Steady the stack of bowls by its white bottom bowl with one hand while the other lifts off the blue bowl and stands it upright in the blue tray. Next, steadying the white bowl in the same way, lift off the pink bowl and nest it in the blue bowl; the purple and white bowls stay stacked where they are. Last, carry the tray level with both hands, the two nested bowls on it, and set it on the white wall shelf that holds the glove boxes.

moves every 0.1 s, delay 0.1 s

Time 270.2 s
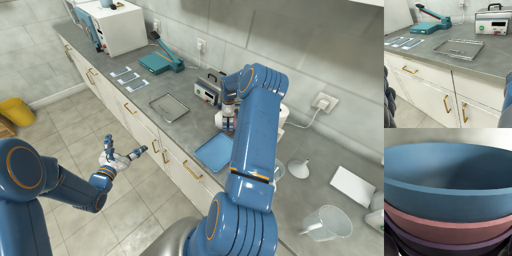C550 R546665407511599499491500400112t500431617i515567617m485565618e545569343 L435640346521512597597510478114t500572616i515429617m485429617e429559275

Ri500492502m500495501
Ri500492502m500495501
Rt500504501m500495501
Rt500505501i499492502m500495501
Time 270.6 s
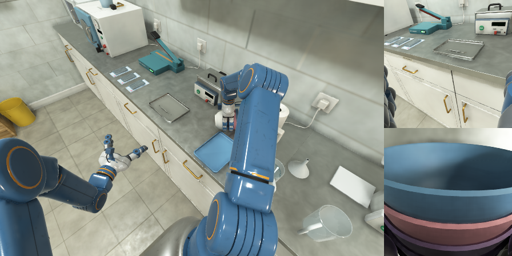C550 R546666407511599499491500400107t500434618i516564618m485563619e545569343 L435640346521512597597510478114t500572616i515429617m485429617e429559275

hold
Rt500506502i499491502m500494501
Rt500507502
hold
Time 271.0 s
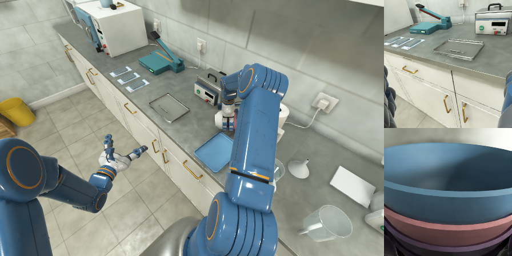C550 R546666407511599499491500400106t500434617i515563618m485562619e545569343 L435640346521512597597510478114t500572616i515429617m485429617e429559275

Rt500509502i499490502m500493501
hold
Rt500510502i499488502m500491501
hold
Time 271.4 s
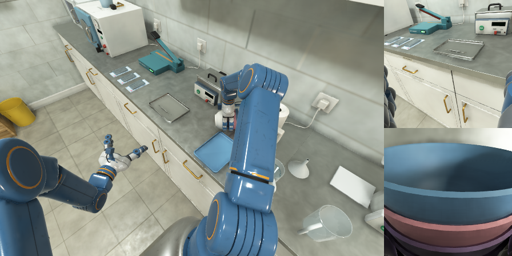C550 R546666407511599499491500400104t500435617i515563618m485562619e545569343 L435640346521512597597510478114t500572616i515429617m485429617e429559275

Rt500511503i499487503m500490502
R500497500
R500496500t500513503i499487502m500489502
R500494499
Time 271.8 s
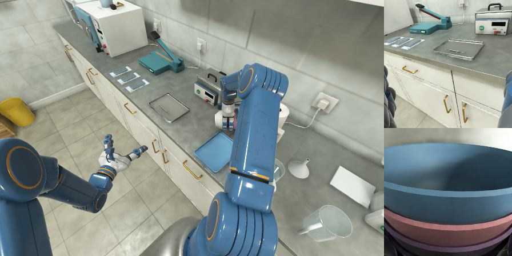C550 R546665407511599499491500400104t500435617i515562619m485561619e545569343 L435640346521512597597510478114t500572616i515429617m485429617e429559275

R499493499t500515503i499486502m501488502
R499493499
R499494499t500516503i499484502m501487502
R499496500
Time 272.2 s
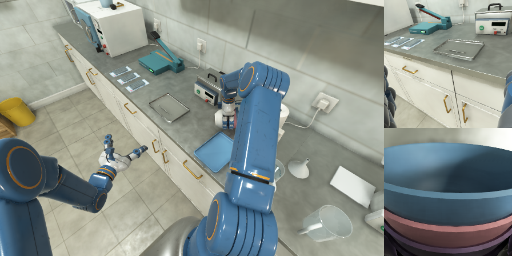C550 R545663407511599499491500400103t500436617i516562618m485561619e545568343 L435640346521512597597510478114t500572616i515429617m485429617e429559275

Rt500517503i499483502m501485502
R500498499
hold
R500497499t500518503i498482502
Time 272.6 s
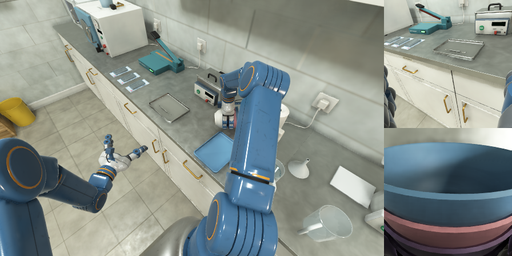C550 R545663407511599499491500400103t500436617i516562618m485561619e544567342 L435640346521512597597510478114t500572616i515429617m485429617e429559275

R499491499
R496483499500499499500
R493478498502497497500
R490479497504495494500
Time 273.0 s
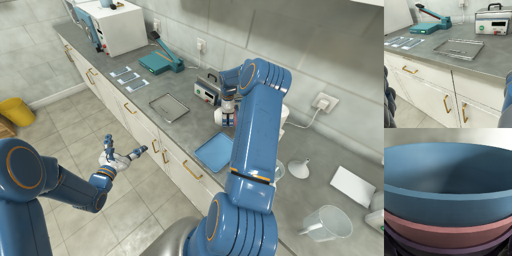C550 R544658407512599499492500400103t500436617i516562618m485561619e544565341 L435640346521512597597510478114t500572616i515429617m485429617e429559275

R487486497506492491500
R486495498507490489500
R486499498507490489500
R486499498507490489500
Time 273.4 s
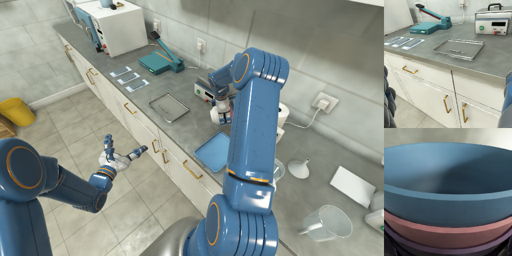C550 R538654406526596511505510401103t500436617i516562618m485561619e538557338 L435640346521512597597510478114t500572616i515429617m485429617e429559275

R486498498507490488500t500517503i497482503m502484502
R486498498508490488500
R486499498508490488500
R486499497507490488500
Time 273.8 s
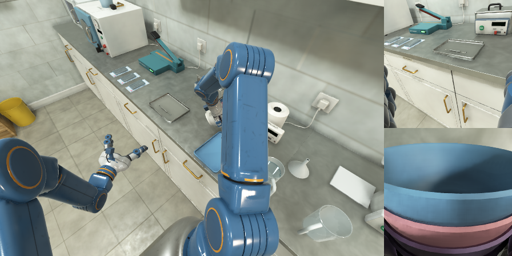C550 R532654405539588527523519405103t500436617i515562618m485561619e529553337 L435640346521512597597510478114t500572616i515429617m485429617e429559275

R486499497507490488500
R486499498508490489500
R486500498507490489500
R486499498507490488500
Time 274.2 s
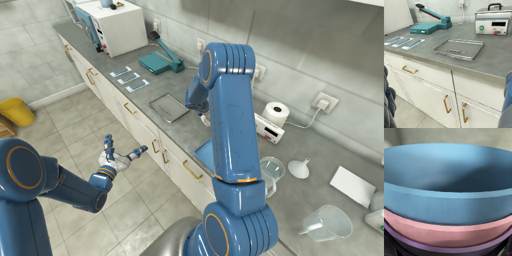C550 R526654404548576543542524412103t500436617i515562619m485561619e518551336 L435640346521512597597510478114t500572616i515429617m485429617e429559275

R487499498508489488500
R487499498508489488500
R486499498507490488500
R486499498507490488500
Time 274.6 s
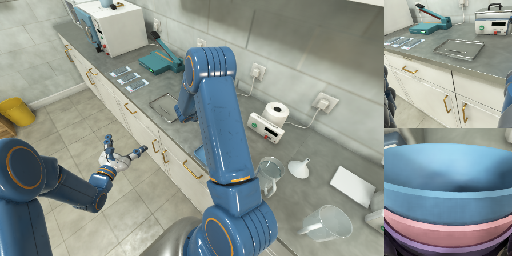C550 R520654404552561560560524423103t500436617i515562619m485561619e509553336 L435640346521512597597510478114t500572616i515429617m485429617e429559275

R487500498508490489500
R487500498508490489500
R487500498508490488500
R486499498508490488500
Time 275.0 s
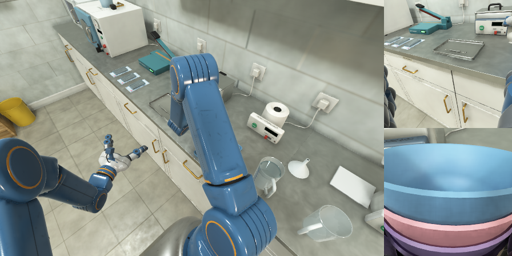C550 R514654403551544574575520437103t500436617i515562619m485561619e500558337 L435640346521512597597510478114t500572616i515429617m485429617e429559275

R487499498507490488500
R487500497507490488500
R487500498508490489500
R487499498508490489500
